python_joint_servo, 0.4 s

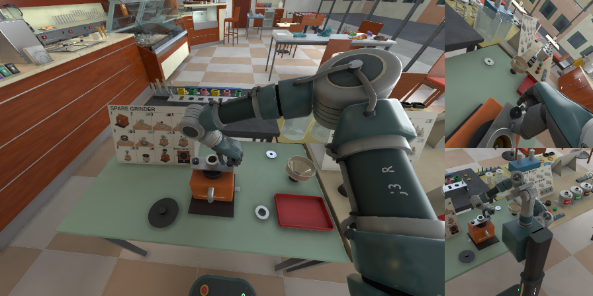R joints 110 4 -116 94 99 -101 163, 483 13 203, -1 -1 -100, 16 -99 1, 21, tips 15 21 124, 15 72 125, 6 44 74, -10 40 66, -21 39 60. Torso joints 693. Base. Head 6 46. Camera 134 7 635, 69 7 -72, 10 -99 0
arm.servo_j([1.928, 0.072, -2.027, 1.640, 1.736, -1.769, 2.836])
arm.gripper.move(0.021)
arm.move_thumb(0.015, 0.021, 0.124)
arm.move_index(0.015, 0.072, 0.125)
arm.move_middle(0.006, 0.044, 0.074)
arm.move_ring(-0.010, 0.040, 0.066)
arm.move_little(-0.021, 0.039, 0.060)
torso.move(0.693)
base.move(0.000, 0.000, 0.000)
head.move(0.100, 0.801)

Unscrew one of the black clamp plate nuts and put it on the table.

arm.servo_j([1.930, 0.073, -2.027, 1.647, 1.732, -1.767, 2.839])
arm.gripper.move(0.016)
arm.move_thumb(0.015, 0.028, 0.124)
arm.move_index(0.015, 0.066, 0.125)
arm.move_middle(0.006, 0.044, 0.075)
arm.move_little(-0.021, 0.039, 0.059)
